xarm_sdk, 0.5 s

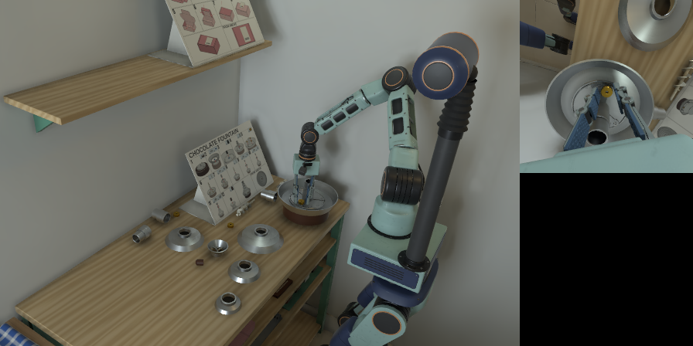R 420 -173 885, 0 0 -100, 85 53 0, 33. Base. Camera -223 1291 1897, 43 -75 -50, -85 -53 6
arm.set_servo_cartesian([420.0, -173.0, 885.3, 180.0, 0.0, 122.2])
arm.set_gripper_position(202)
base.move(0.0, 0.0, 0.0)

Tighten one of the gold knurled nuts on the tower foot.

arm.set_servo_cartesian([419.9, -173.0, 884.8, 180.0, 0.0, 122.2])
arm.set_gripper_position(72)
base.move(-0.2, 0.0, 0.0)
